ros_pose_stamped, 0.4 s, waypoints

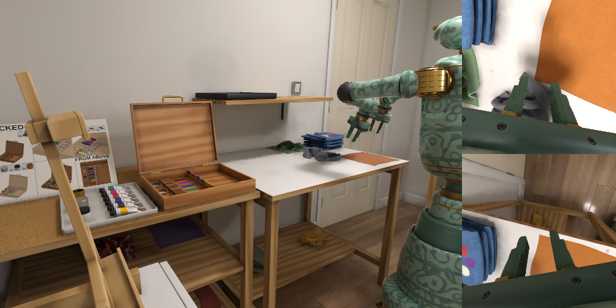R 552 -194 138, 32 -5 -95, -87 -41 -27, 32. L 530 42 115, 39 2 -92, -92 -2 -39, 32. Base. Camera -529 1419 397, 85 -47 -23, -49 -87 0
right_pose: {position: {x: 0.5523, y: -0.1938, z: 0.1384}, orientation: {x: -0.827, y: 0.539, z: -0.147, w: 0.068}}
right_gripper: {position: 0.0320}
left_pose: {position: {x: 0.5302, y: 0.0425, z: 0.1146}, orientation: {x: -0.700, y: 0.685, z: -0.138, w: 0.146}}
left_gripper: {position: 0.0319}
base: {forward: 0.0000, left: 0.0000, turn_left: 0.000}

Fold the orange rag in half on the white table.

right_pose: {position: {x: 0.5484, y: -0.1138, z: 0.0979}, orientation: {x: -0.709, y: 0.697, z: -0.075, w: 0.076}}
left_pose: {position: {x: 0.5413, y: 0.0491, z: 0.0933}, orientation: {x: -0.711, y: 0.696, z: -0.070, w: 0.076}}
base: {forward: -0.0001, left: 0.0001, turn_left: 0.000}
